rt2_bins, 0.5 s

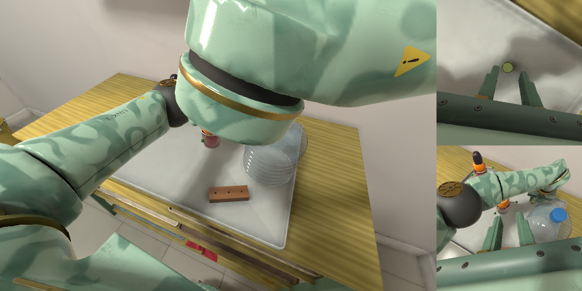R 389 143 316, 69 38 -62, 62 -75 24, 24. L 673 132 42, 21 8 -98, 31 -95 -1, 35. Base. Head 26 48. Camera 145 35 492, 60 30 -74, 44 -90 0

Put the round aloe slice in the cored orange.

0 128 128 128 128 128 128 200 131 132 111 129 127 128 188 128 128 128 128 128
